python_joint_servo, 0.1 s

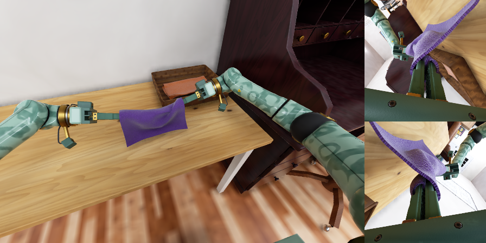R joints 75 39 -56 73 158 -84 170, 601 -119 925, -6 95 -29, -75 15 65, 3. L joints 73 47 -60 87 153 -66 169, 580 112 924, 5 -96 -29, 72 24 -65, 5. Torso joints 205. Base. Head -14 46. Camera 206 -20 1239, 68 -17 -72, -25 -97 0
right.servo_j([1.311, 0.682, -0.984, 1.276, 2.760, -1.462, 2.959])
right.gripper.move(0.003)
left.servo_j([1.271, 0.813, -1.044, 1.527, 2.664, -1.151, 2.942])
left.gripper.move(0.005)
torso.move(0.205)
base.move(0.000, 0.000, 0.000)
head.move(-0.250, 0.799)

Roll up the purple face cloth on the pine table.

right.servo_j([1.361, 0.591, -0.976, 1.095, 2.794, -1.555, 2.909])
right.gripper.move(0.000)
left.servo_j([1.302, 0.737, -1.027, 1.380, 2.699, -1.235, 2.893])
left.gripper.move(0.007)
head.move(-0.248, 0.799)
